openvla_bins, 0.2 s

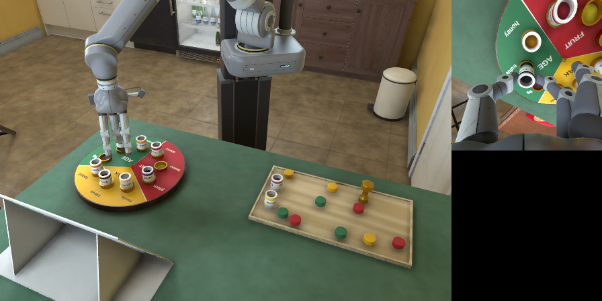R -348 -54 1192, 0 80 60, 20 59 -78, 28, tips 0 -27 176, 30 95 176, 0 24 178, -30 94 176. Base. Camera 769, -1 -80 -60

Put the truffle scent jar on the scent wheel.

128 130 129 128 128 128 21 128 128 128 128 128 128 128 128 128 128 128 128 128 128 128
